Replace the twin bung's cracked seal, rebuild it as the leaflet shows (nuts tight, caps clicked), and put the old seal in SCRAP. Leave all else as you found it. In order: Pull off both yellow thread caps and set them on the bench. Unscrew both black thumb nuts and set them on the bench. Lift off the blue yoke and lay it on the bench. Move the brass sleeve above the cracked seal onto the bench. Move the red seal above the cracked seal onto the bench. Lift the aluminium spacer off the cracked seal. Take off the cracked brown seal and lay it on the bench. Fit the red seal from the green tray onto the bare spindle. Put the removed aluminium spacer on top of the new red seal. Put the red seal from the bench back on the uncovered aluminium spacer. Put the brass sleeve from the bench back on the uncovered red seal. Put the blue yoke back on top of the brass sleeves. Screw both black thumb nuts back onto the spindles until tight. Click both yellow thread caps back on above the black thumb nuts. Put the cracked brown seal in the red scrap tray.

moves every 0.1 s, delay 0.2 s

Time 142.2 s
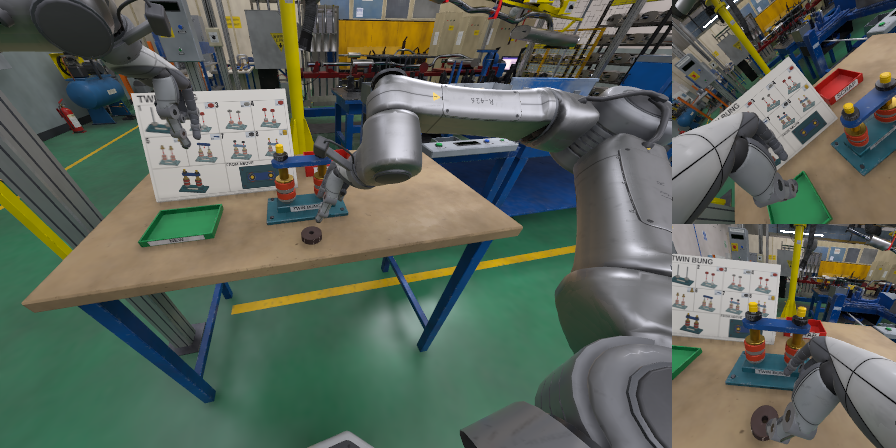C539 R495571356449586507506495600045t512508634i516594635m507547580r489543571e605527336 L432534362501600501512501401018t515473634i517425636m507453580r489457571e378502268

R500516493499507505500 L490498493500496500500
hold
R501500499500501500500 L500500499
hold
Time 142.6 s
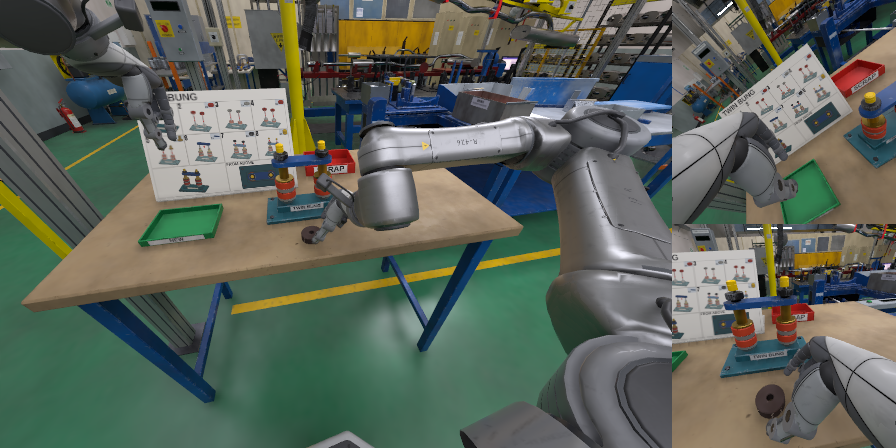C539 R495582352441580514522499598045t512508634i516594635m507547580r489543571e602532340 L425533358501600501522500402018t515473634i517425636m507453580r489457571e375502263

R500499499
R499500499i500498500
R495506501t501504500i500495500
R490512502i500495500 L500499499
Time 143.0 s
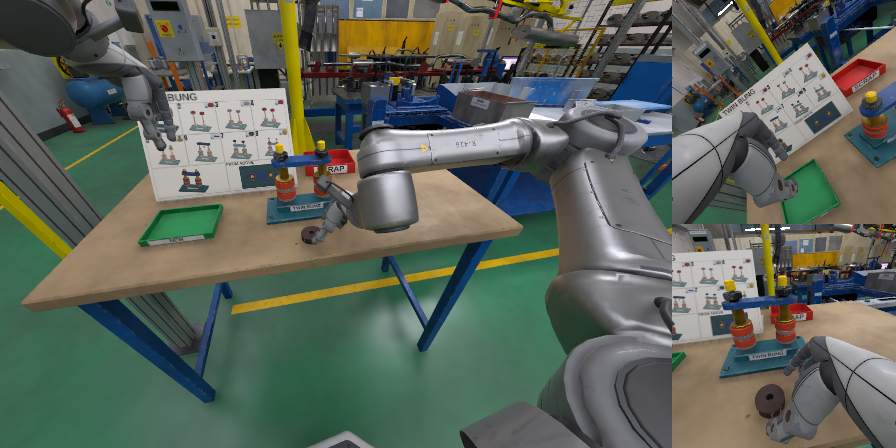C539 R495582352441580514523500597045t512508634i516594635m507547580r489543571e602532340 L425534358500600500522500402018t515473634i517425636m507453580r489457571e375502263

R488515502i500495500
R490513502t501503500i500495500
R495507501500500500500t501503500i500495500
Ri500495500
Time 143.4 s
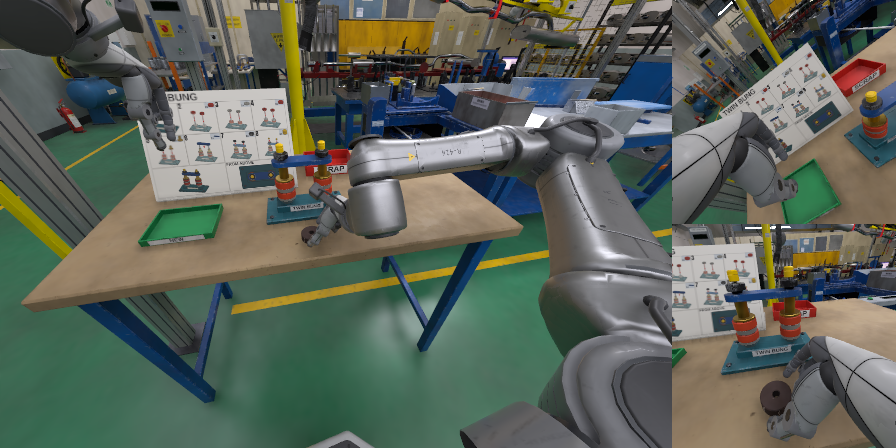C539 R491586353441580514522500597039t512512634i516588635m507547580r489543571e598536343 L424534358500600500522500402018t515473634i517425636m507453580r489457571e375502263

R500501499t500503500i500495500
Ri500495500
Ri500495500
Rt501503500i500495500
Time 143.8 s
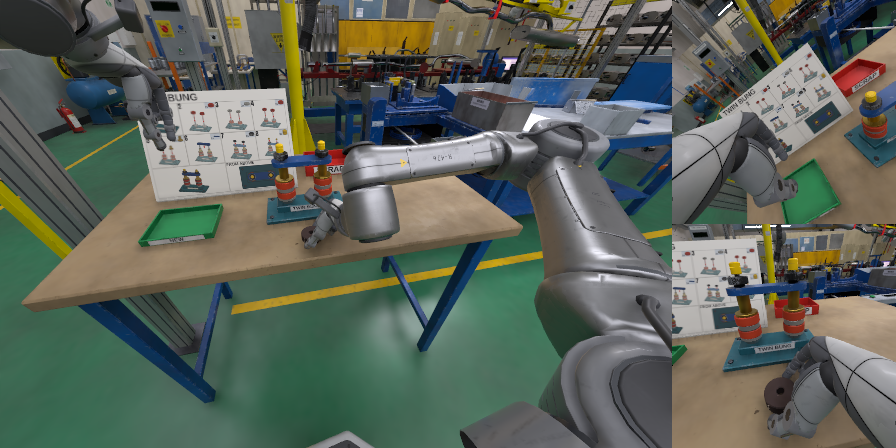C539 R490588353441580513522500597034t513514634i516582635m507547580r489543571e596537344 L424534358500600500522500402018t515473634i517425636m507453580r489457571e375502264

Rt501504500i500495500
Ri500499500 L500499499
Rt500503500i500497499
Rt500511499i501490498m500500498r500500498
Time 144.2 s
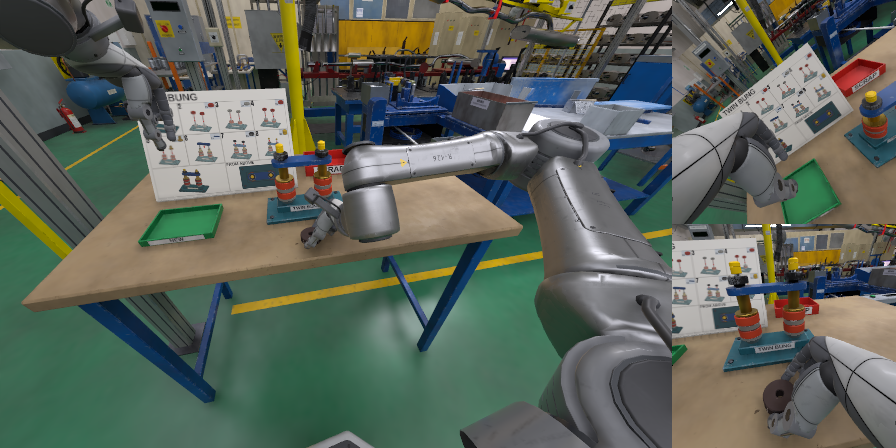C539 R490588353441580513522501597031t513515634i516578636m507547580r489543571e596537344 L424534358500600500522500402018t515473634i517425636m507453580r489457571e375502264

Rt501519498i502482496m500500496r500500497
Rt501522497i502481495r500500497
R500498500t501523496i502481495m500500497r500500497
R500487500t501522496m500500497r500500497
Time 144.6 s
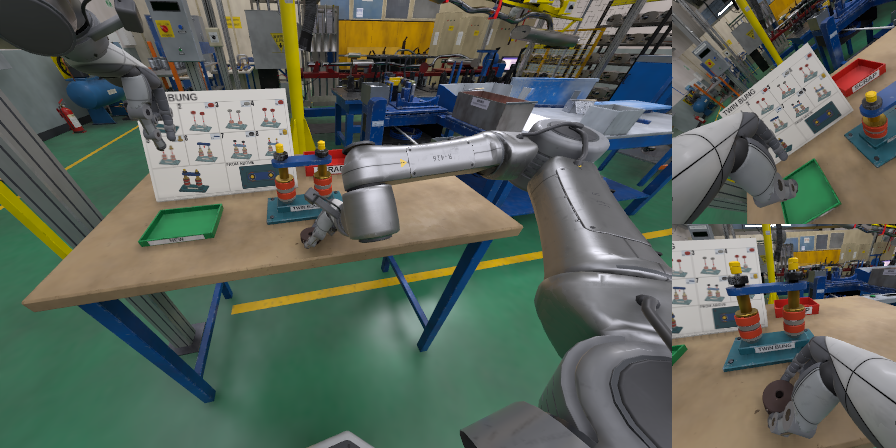C539 R490588353441580513522501597029t513516634i517575635m507547577r489543569e596537344 L424534358500600500522500402018t515473634i517425636m507453580r489457571e375502264

R500473501t502522496m500500497r500500497
R501459505t501521496i503481495m500500497r500500497
R501451510t501521497m500500497r500501497
R501448515t501521497m500500497r500501497
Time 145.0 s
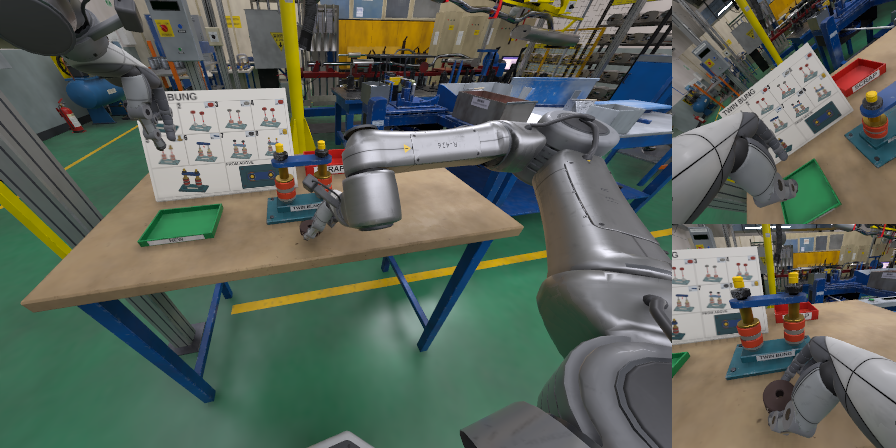C539 R490578354441580514523500597027t513517634i516575635m507547573r489543565e597531342 L424533358500600500522500402018t515473634i517425636m507453580r489457571e375502263

R500449519t501521497m500500497r500501497
R501449520t501521496m500501497r500501498e504478491
R501449520t501521496e502481493
R501449522t501521496r500502499e499485495
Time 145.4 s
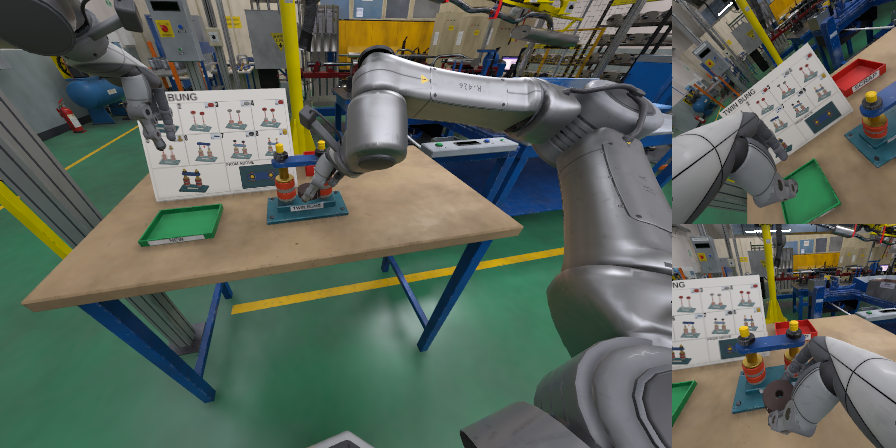C539 R490559361441580513523500597027t513517634i517575635m507547570r489544562e599524339 L424534358500600500522500402018t515473634i517425636m507453580r489457571e375502263

R501452525t501521496m500501499
R501457531t501521496
R501464538t501521496
R501473545t501521496
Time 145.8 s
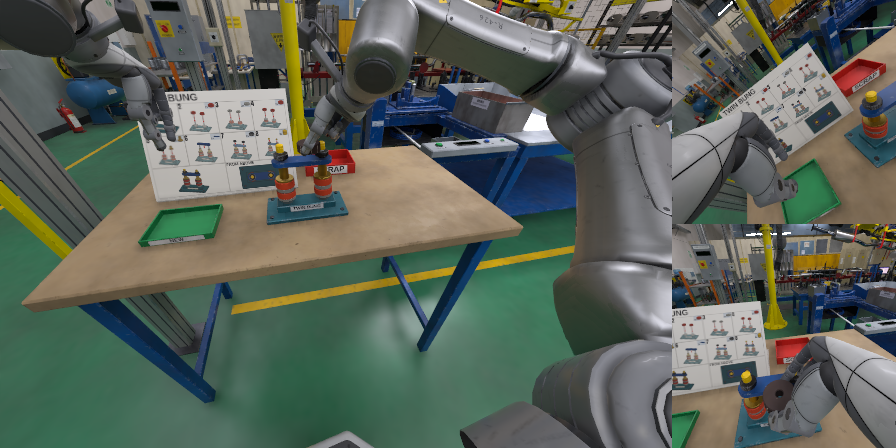C539 R491538372442580513522500597028t513517634i517575635m507549568r489546560e599517336 L424534358500600500522500402018t515473634i517425636m507453580r489457571e375502263

R501481549t501521496
R502490551t501521496
R502496553t501521496
R502499553t501521496
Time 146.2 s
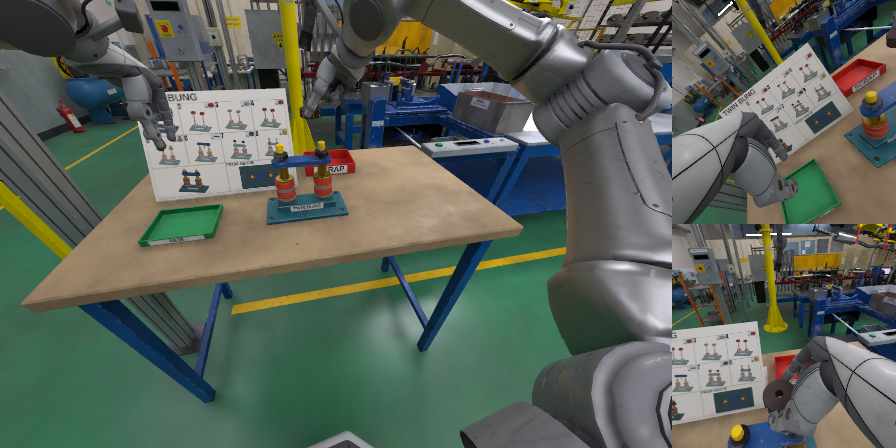C539 R491527392441580512522501598028t513517634i517575635m507549567r489547560e595516338 L424534358500600500522500402018t515473634i517425636m507453580r489457571e375502263

R501501553t501521496
R501504553t501521496
R501508552t501521496
R501516550t501521496
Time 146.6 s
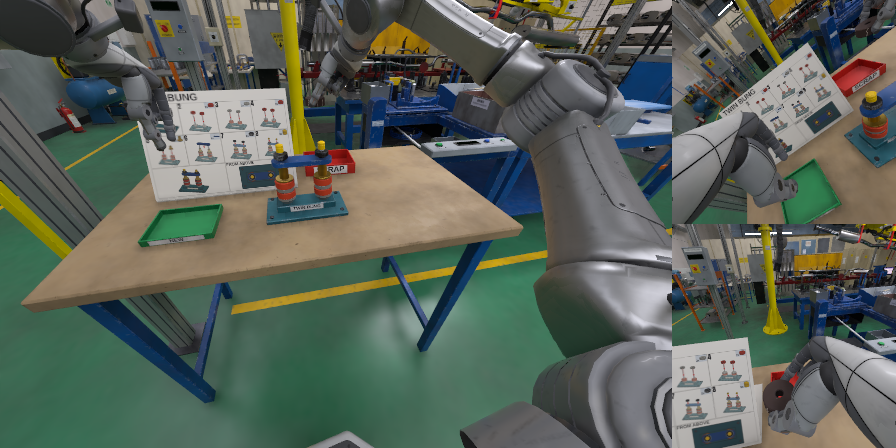C539 R491527416441580512522501598028t513517634i517575635m507549567r489547560e587519343 L424534357500600500522500402018t515473634i517425636m507453580r489457571e375502263

R501524547t501521496
R501533541t501521496
R501540535t501521496
R501546529t501521496
